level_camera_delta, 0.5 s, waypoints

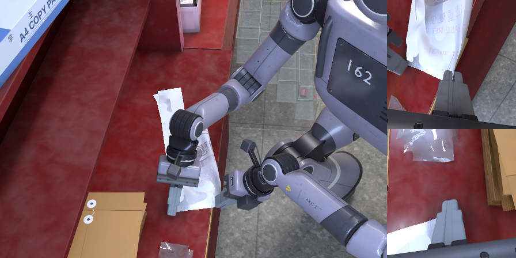R -116 949 550, -22 82 -52, -97 -23 6, 0. L 1 952 567, -58 80 14, 81 58 9, 2. Camera 968, -5 77 64, 100 7 0

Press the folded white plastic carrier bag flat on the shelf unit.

R499502500500500500500 L499500500500500499534
